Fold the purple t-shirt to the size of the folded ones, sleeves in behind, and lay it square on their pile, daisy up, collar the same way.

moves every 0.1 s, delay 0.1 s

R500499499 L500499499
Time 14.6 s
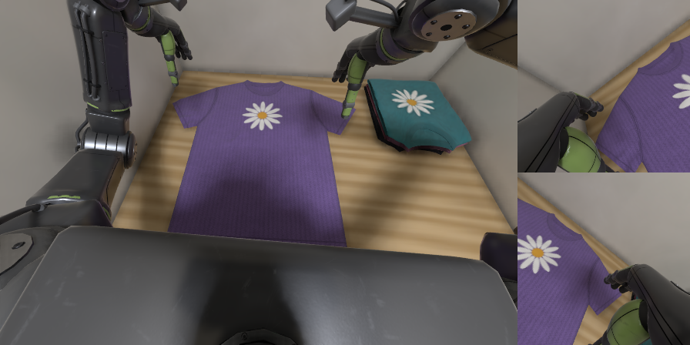C562 R545561331500600499507501600096t515488623i521606624m504606625r487607622l472604602e615528283 L448567365500600499493499400096t515512623i521394624m504394625r487393622l472396602e415578307 E505562

E491498
E468493
E436487
E402480
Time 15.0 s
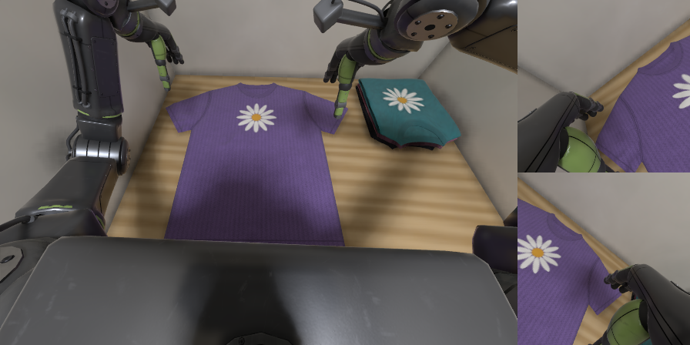C561 R533562335500600499496501600096t515488623i521606624m504606625r487607622l472604602e608529295 L433568358500600499504499400096t515512623i521394624m504394625r487393622l472396602e407578296 E498561

E376475
E362472
E362471
E375474
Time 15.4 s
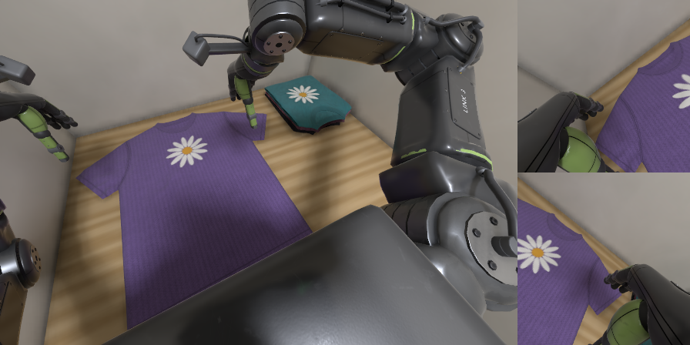C554 R474564335501600499443501582096t515488623i521606624m504606625r487607622l472604602e559531341 L377570301500600499556499417096t515512623i521394624m504394625r487393622l472396602e387580235 E466554

E400479
E435487
hold
hold
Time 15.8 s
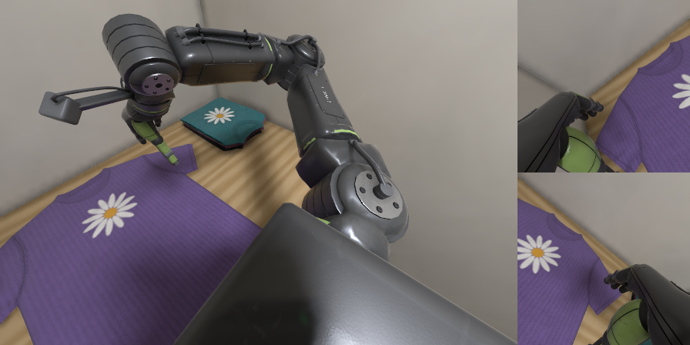C550 R440565319501600500418501558096t515488623i521606624m504606625r487607622l472604602e517532353 L360571253501600499581499442096t515512623i521394624m504394625r487393622l472396602e393582195 E446550

hold
hold
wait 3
E511502
E535506
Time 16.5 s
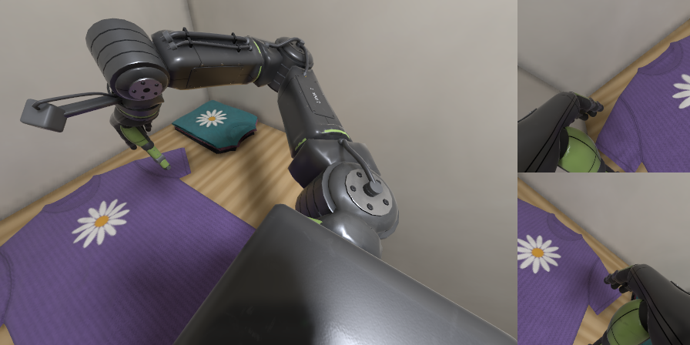C550 R438565318501600500418501557096t515488623i521606624m504606625r487607622l472604602e516532353 L360571252501600499582499443096t515512623i521394624m504394625r487393622l472396602e393582194 E445550

E569512
E601518
E624523
E634525
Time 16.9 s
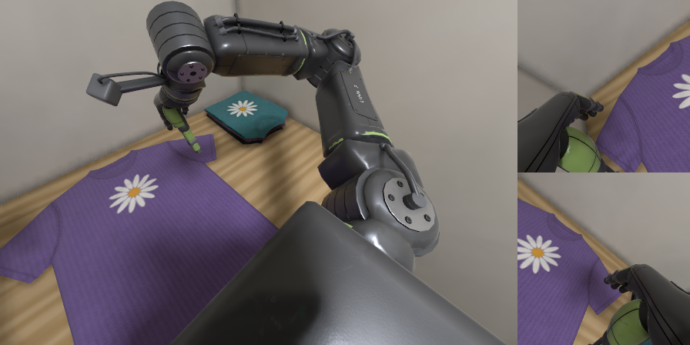C553 R468564333501600499439501579096t515488623i521606624m504606625r487607622l472604602e552531344 L373570294500600499561499421096t515512623i521394624m504394625r487393622l472396602e387581228 E463553

E630524
E612520
E581514
hold
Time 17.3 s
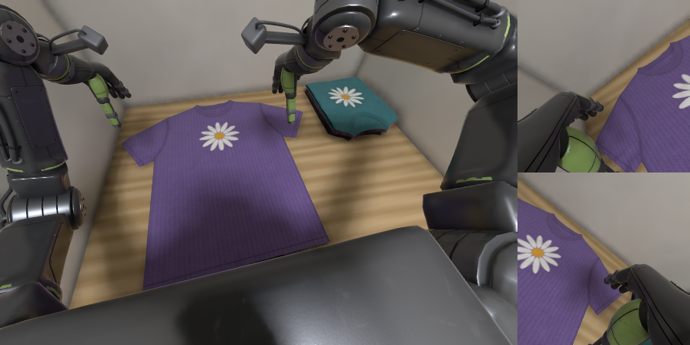C559 R526562337500600499488501599096t515488623i521606624m504606625r487607622l472604602e603529302 L424568352500600499511499401096t515512623i521394624m504394625r487393622l472396602e402579288 E494559

hold
hold
hold
hold
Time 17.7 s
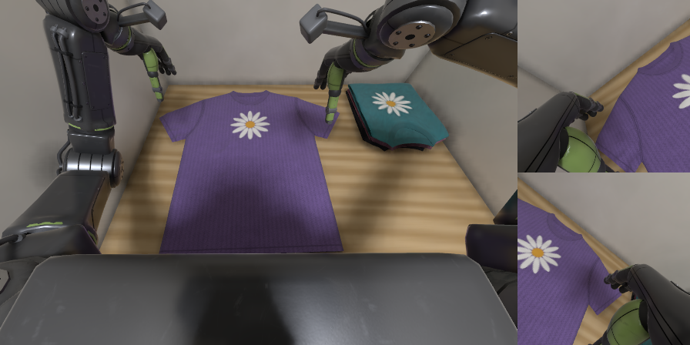C560 R537562334500600499499501600096t515488623i521606624m504606625r487607622l472604602e610529291 L437568359500600499501499400096t515512623i521394624m504394625r487393622l472396602e409578299 E500560

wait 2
B498498500
B490492500
B478482500
B467473500
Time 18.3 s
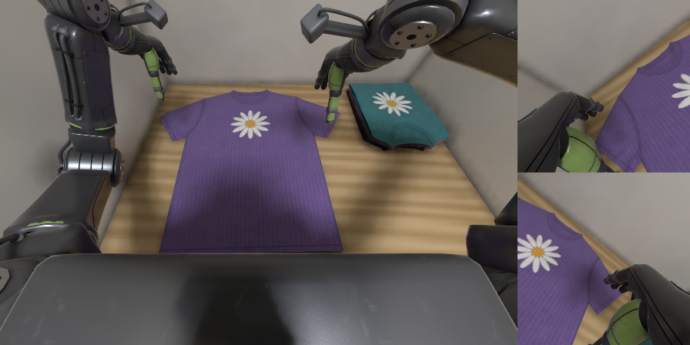C560 R537562333501600498499502600096t515488623i521606624m504606625r487607622l472604602e613529288 L438569359500600498500498400096t515512623i521394624m504394625r487393622l472396602e412578295 E500560

B461468500
B460467500
B464470500
B473478500
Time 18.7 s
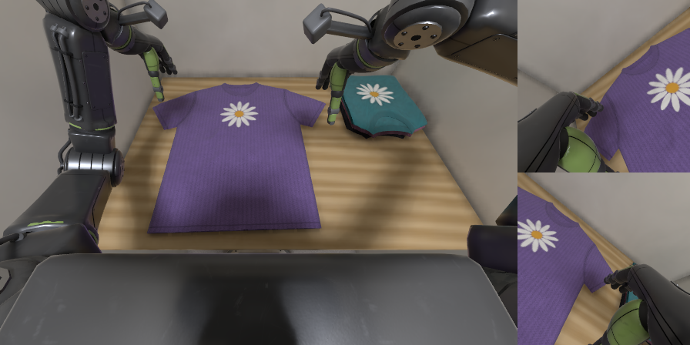C560 R537561333500600500499500600096t515488623i521606624m504606625r487607622l472604602e611529290 L437567359500600500500500400096t515512623i521394624m504394625r487393622l472396602e410578298 E500560

B486488500
hold
hold
hold
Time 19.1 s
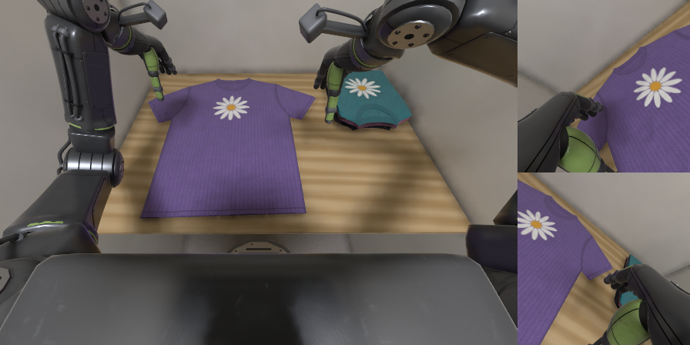C560 R536562334500600499499501600096t515488623i521606624m504606625r487607622l472604602e609529293 L437568360500600499501499400096t515512623i521394624m504394625r487393622l472396602e408578300 E500560

hold
hold
hold
hold
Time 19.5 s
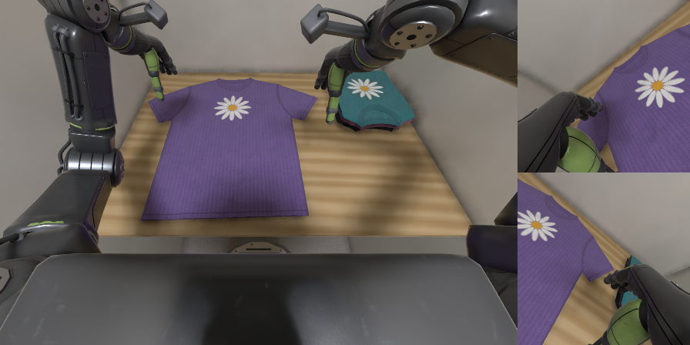C560 R537562333500600499499501600096t515488623i521606624m504606625r487607622l472604602e610529291 L437568359500600499500499400096t515512623i521394624m504394625r487393622l472396602e409578299 E500560

hold
hold
hold
B500500497
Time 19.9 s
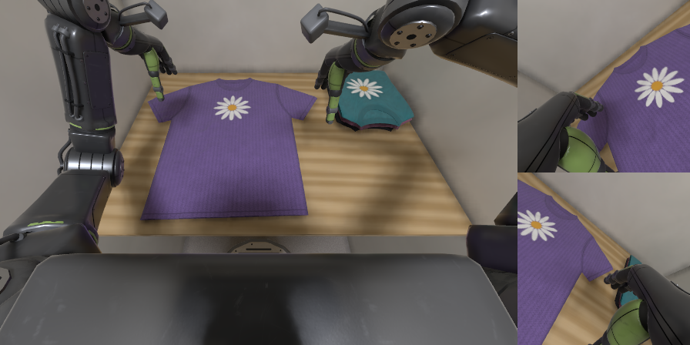C560 R537562334500600499499501600096t515488623i521606624m504606625r487607622l472604602e610529291 L437568360500600499501499400096t515512623i521394624m504394625r487393622l472396602e409578299 E500560

B501500487
B502500473
B503500458
B504501447
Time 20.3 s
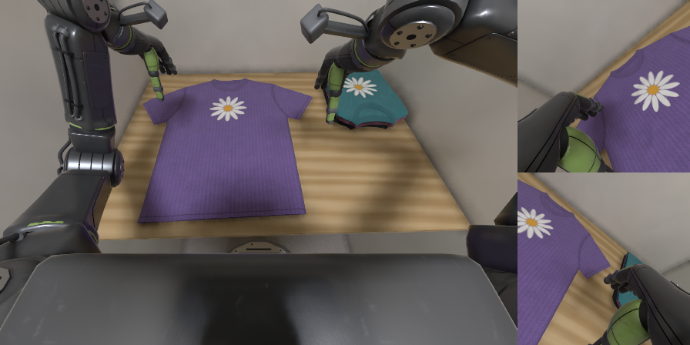C560 R537562334501600499499501600096t515488623i521606624m504606625r487607622l472604602e612529289 L437568360500600499501499400096t515512623i521394624m504394625r487393622l472396602e411578301 E500560

B505501438
B505501432
B505500428
B505500427
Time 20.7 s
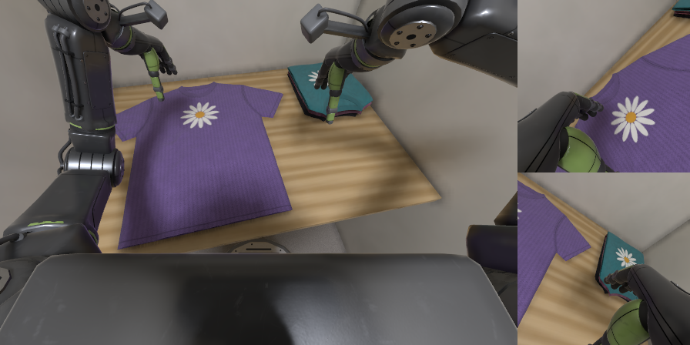C560 R537562334500600499499501600096t515488623i521606624m504606625r487607622l472604602e612529288 L437568359500600499501499400096t515512623i521394624m504394625r487393622l472396602e411578302 E500560

B505500430
B504501436
B504501444
B503500455
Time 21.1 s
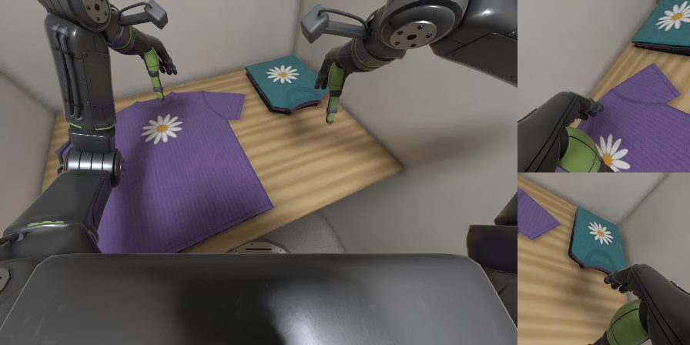C560 R537562333500600499499501600096t515488623i521606624m504606625r487607622l472604602e611529289 L437568359500600499500499400096t515512623i521394624m504394625r487393622l472396602e410578301 E500560

B503500467
B502500480
hold
hold
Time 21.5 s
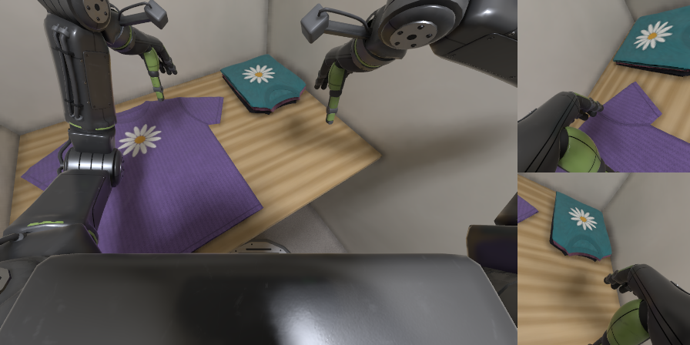C560 R537562333500600499499501600096t515488623i521606624m504606625r487607622l472604602e610529291 L437568359500600499501499400096t515512623i521394624m504394625r487393622l472396602e409578299 E500560

hold
hold
hold
hold
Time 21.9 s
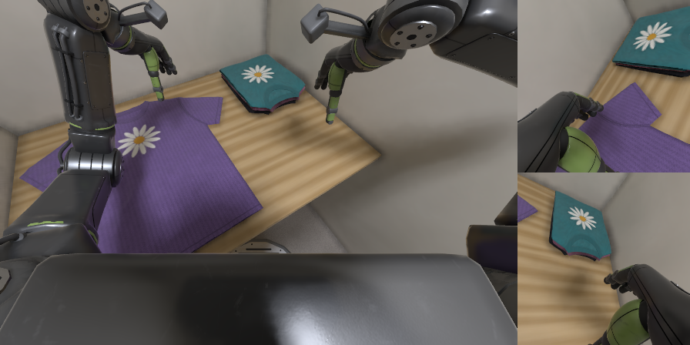C560 R537562334500600499499501600096t515488623i521606624m504606625r487607622l472604602e610529291 L437568359500600499501499400096t515512623i521394624m504394625r487393622l472396602e409578299 E500560

R496500495500498500500m500499500 L501499503r500501500
R491501491500496500500t500501500m500499500r500498500l500499501 L503499508t500499500r500502500l500501501e498494502
R485502487500493500500t500508502i500496501m500498500 L504500514t500493502i500504501m500502500e496489503
R480503483500490500500t500503501m500496500r500496500l500498501 L505500519t500497501m500504500r500503500l500502501e496487504
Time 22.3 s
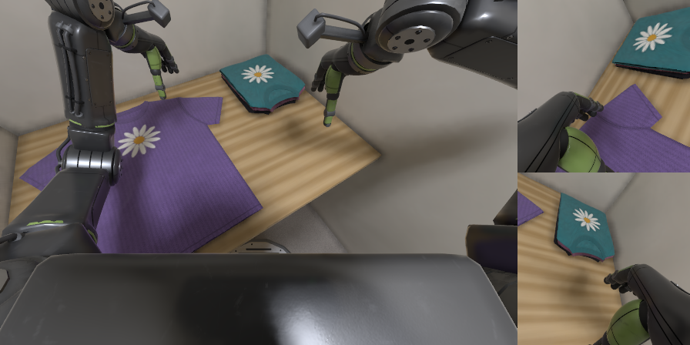C560 R533563330500600499493501600096t515490624i521604625m504605625r488605622l472603603e609529292 L439568363500600499500499400096t515510624i521396625m504394625r488395622l472397603e408576300 E500560

R476505479500488500500t500510502i500496501l500498501 L506502524t500489502i500504501l500502501
R474507477500487500500t500501500i500498500m500496500r500496500 L507503527t500498500i500502500m500504500r500504500
R473509476500486500500t500506501i500496501m500499500l500498501 L508505527501499500500t500494501i500504501m500501500l500502501
R474511477500485501500t500499499i500497500m500496500r500496500l500500501 L508507526t500501499i500503500m500504500r500504500l500501500
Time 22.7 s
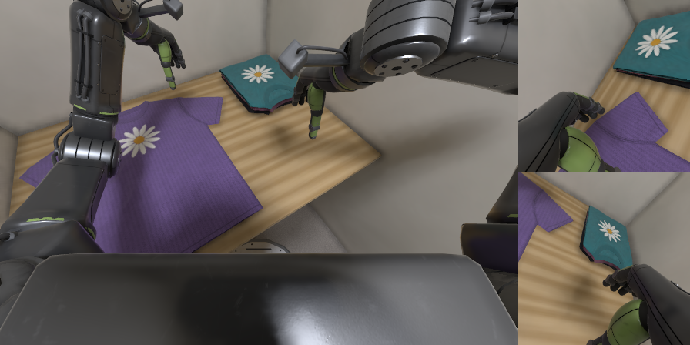C560 R522566321501600499474501596089t515496625i521599626m504601625r488601622l472601604e605529296 L442570375500600499501499400088t515503625i521401626m504399625r488399622l472399604e412572303 E500560

R475512478500485501500t500509501i500495501l500497502 L507508526t500491501i500505501l500503502
R476513479500485500500t500501499i500498499m500496500r500496500l501500500 L507510525t500500499i500502499m500504500r500504500l500499500
R477515480500485500500t500507500i500497500l500496502 L507511523t500494500i500503500l500504502
R478516481500486500500t500518500i500491501m500494500r500496500l500495502 L506512521t500482500i500509501m500506500r500504500l500505502
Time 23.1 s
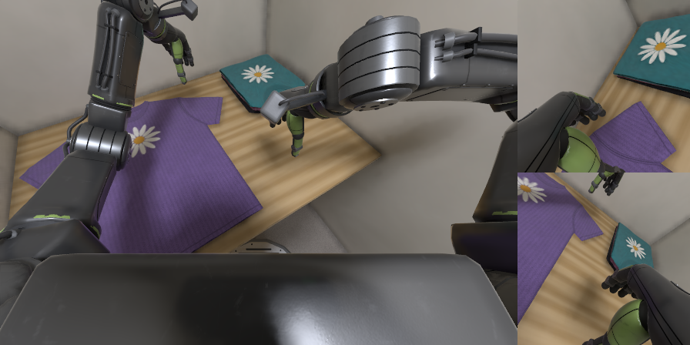C560 R512572312501600499452501588079t515502625i521595626m504597625r488596622l472599605e599532301 L445575386499600499501499400080t515499625i521405626m504403625r488403622l472401605e418570307 E500560

R480517482500486500500t500503500i500498500m500498500 L506513520501499499500t500497500i500502500m500502500
R481516484501485501500t500512499i500492500m500494500r500496500l500496502e491509507 L505514518t500487499i500508500m500506500r500504500l500504502
R482518485500485501500t500494499i500504499m500499500 L505515517t500506499i500496499m500501500
R484519486500485500500t500494499i500499499m500496500r500496500l500497501 L504516516t500492499i500502500m500504500r500504500l501504502
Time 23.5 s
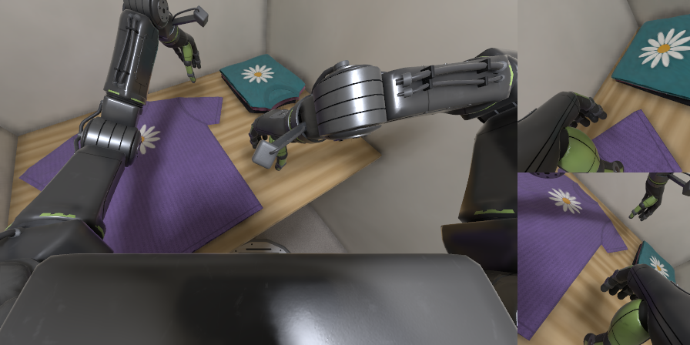C560 R503580305500600500434500575061t515513625i521588626m504591625r488592622l472594608e594536305 L447582395500600499502499400061t515487625i521412626m504408625r488408621l472406608e423569309 E500560

R486520488500485500500 L505517515t500508499i500500499m500503500r500503500
R487520489500485501500t500498500i500496500m500495500r500496500l500497501 L504517513t500505500m500505500r500504500l500503501
R488520490500485501500t500505500i500499500m500499500 L504517511501499500500t500505500i500498500m499500500r500503500
R489520491501486500500t500515500i500495501m500498500r500496500l500496501 L503518510t500499500i500504500m500505500r500505500l500504500
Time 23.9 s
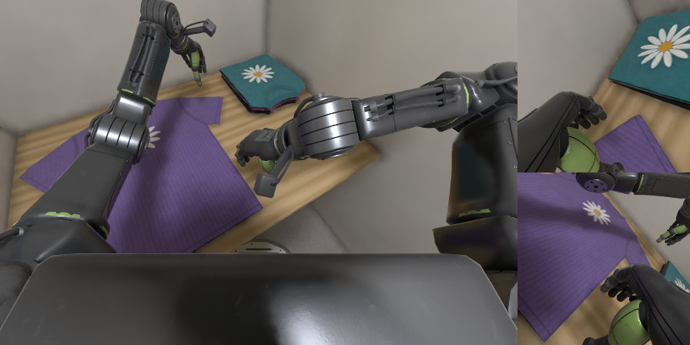C560 R497589300500600500418500558065t515507624i521587625m504588625r488588622l472590609e591543307 L449589401500600499502499400066t515492625i521411625m504412625r488412621l472410609e427569310 E500560

R491522493501489500500t500506500i500496500m500498500r500497500 L502519509t500490500i500506500m500502500l500503500
R492523494500493500500t501517498i500488499m500492499r500495500l500495500 L502520508t500496500i500503500m500504500r500504500l500504500
R493525495t500497500i500496500m500495500 L502524507t500501500i500501500r500504500l500503500
R494527496t500497500i500497500m500495500r500495500l500496500 L502527505t500490499i500507500m500505500r500505500l500505500
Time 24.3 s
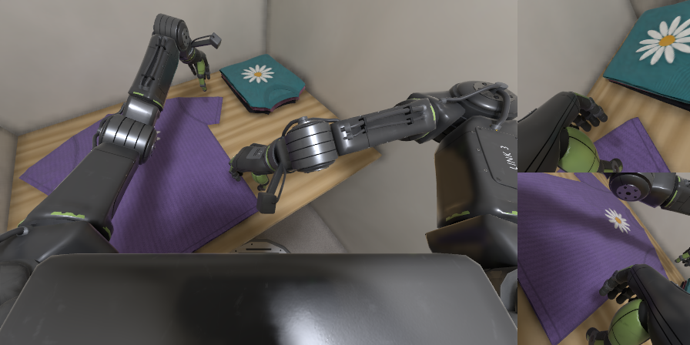C560 R493599298500600500412500548043t516521624i521578625m504582625r488583622l472584609e589551308 L450599405500600499502499400057t515487625i521415625m504415625r488417621l473416609e430570310 E500560

R495527496m500497500l500497500 L501526504t500498500i500504500l500503500
R497524497t500499500i500498500m500496500r500497500l500497500e497515499 L500523503t500498500i500505500m500505500r500503500l500503500
R498518498t500506500i500497500m499500500 L500517501t500495500i500504500m500502500
R499512498t499500500i500499500m500501500 L501512500t501487498i500507499m500503499l500501500
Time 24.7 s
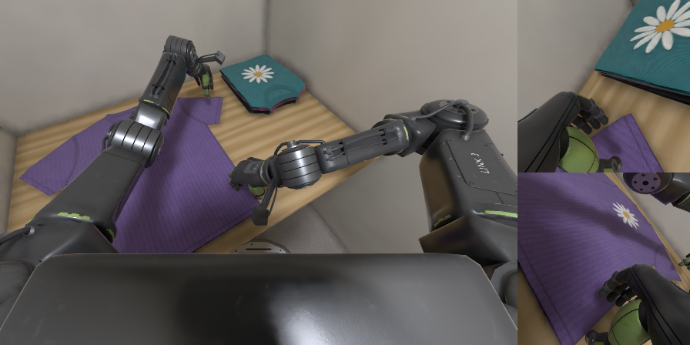C560 R492610297500600500412500548046t515517624i521577625m504579625r488579622l472580609e587559308 L450610407500600499502499400046t515483624i521422625m504421625r488421622l473420609e432572310 E500560

R500506498t500499500m500499500 L501505499t500502500i500501500m500502500
Ri500501500 Li500498500
hold
Lt500503500
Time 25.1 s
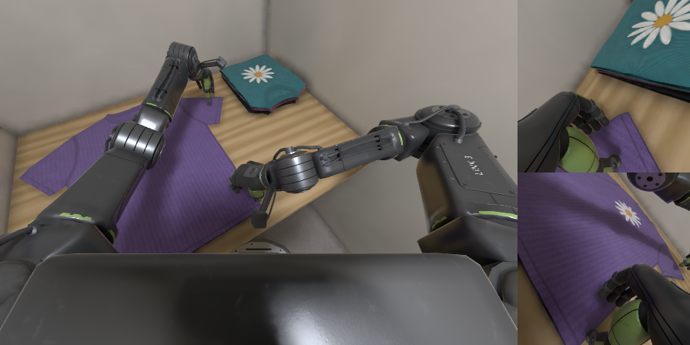C560 R492612296500600500412500548047t515516624i521577625m504578625r488579622l472580609e587560308 L450612407500600500502500400046t515483624i521423625m504422625r488422622l473420609e433573309 E500560

L500499499
hold
R500498499
hold
R500498499
hold
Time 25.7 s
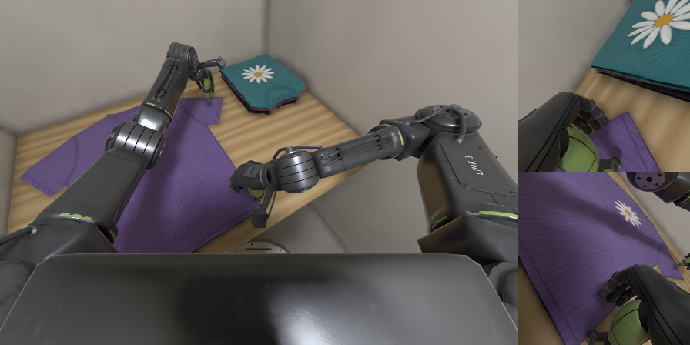C560 R492612296500600500412500548047t515516624i521578625m504578625r488579622l472580609e587560308 L450612407500600500502500400046t515484624i521422625m504422625r488422622l473420609e433573309 E500560

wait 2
R501501499 L500500499
R501503499 L500502500
R501506500 L501505500
R501508500 L501506500
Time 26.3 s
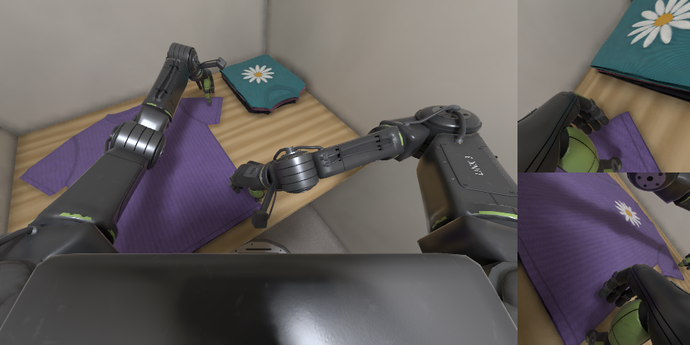C560 R492613296500600500412500548047t515516624i521578625m504578625r488579622l472580609e587561308 L450613408500600499502499400046t515484624i521422625m504422625r488422622l473420609e433573310 E500560

R502509500 L500509501
R502510500 L500510501
R502510500 L501509501
R501508500 L501508501
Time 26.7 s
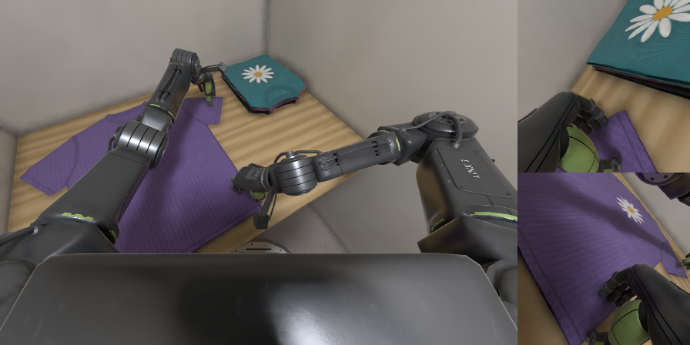C560 R492617297500600500412500548047t515516624i521578625m504578625r488579622l472580609e588564306 L451617408500600499502499400046t515484624i521422625m504422625r488422622l473420609e435573310 E500560

R501506499 L501505500
R501504499 L500503499
L500501499
hold
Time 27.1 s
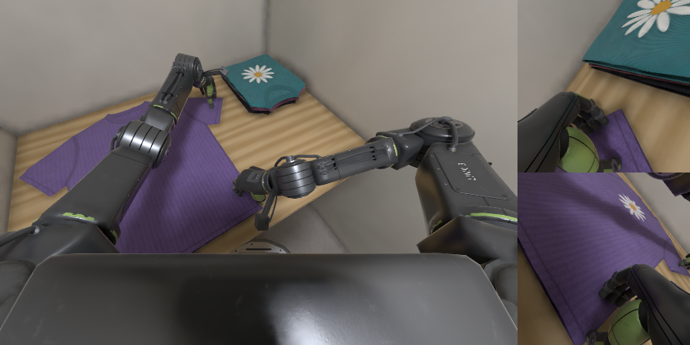C560 R493620297500600500412500548047t515516624i521578625m504578625r488579622l472580609e589566306 L451620409500600499502499400046t515484624i521422625m504422625r488422622l473420609e436573310 E500560

L500498499
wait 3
L500498498
L500497497
hold
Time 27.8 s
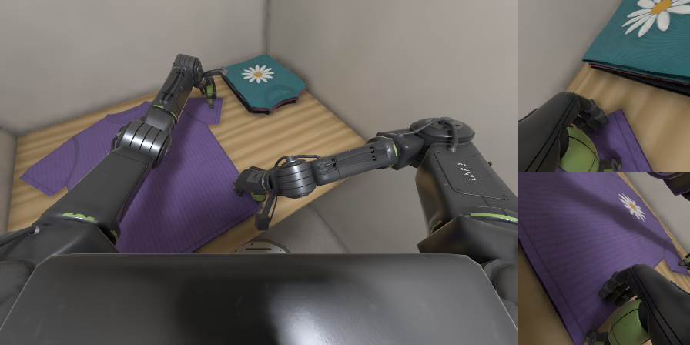C560 R493620297500600500412500548047t515516624i521578625m504578625r488579622l472580609e589566306 L451620409500600500502500400046t515484624i521422625m504422625r488422622l473420609e435573310 E500560

hold
hold
R500501499 L500500499
hold
R500501499 L500500499
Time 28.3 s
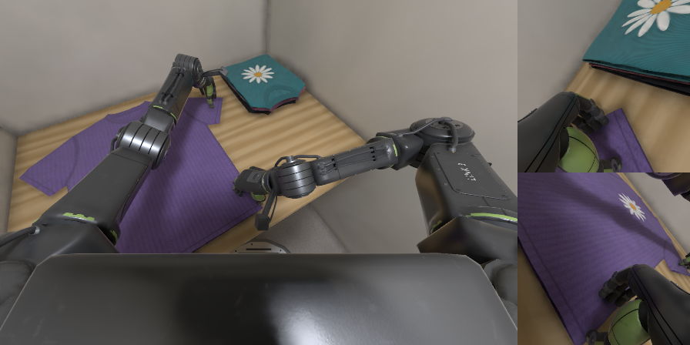C560 R493620297500600500412500548047t515516624i521578625m504578625r488579622l472580609e589566305 L451620409500600499502499400046t515484624i521422625m504422625r488422622l473420609e435573310 E500560

R500501500 L500501498
R500501500
hold
hold
